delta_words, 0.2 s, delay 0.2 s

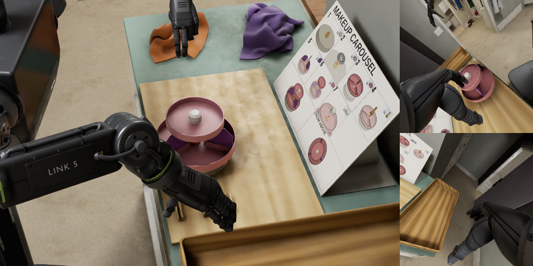R -3 827 653, 0 100 0, 100 0 -8, 81, tips 13 -10 103, 18 89 104, 3 90 105, -11 90 102, -24 88 86. L -52 962 1289, 0 100 0, -18 0 98, 70, tips 13 2 105, 20 -80 105, 6 -80 105, -8 -34 56, -18 -33 50. Base. Camera 1205, 0 70 71, 100 0 0

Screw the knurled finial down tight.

done
